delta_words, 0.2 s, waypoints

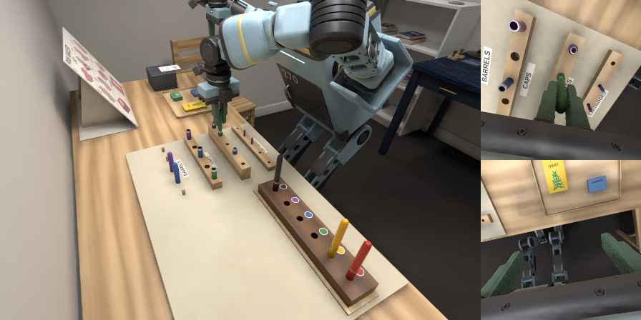R -73 289 1034, 0 100 0, -47 0 88, 110. L -53 423 716, 0 100 0, 82 0 58, 13. Base. Camera 534, 1 63 78, 100 -2 0

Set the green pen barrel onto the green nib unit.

R right 0 L down 1 near 1 close 13 B500500500
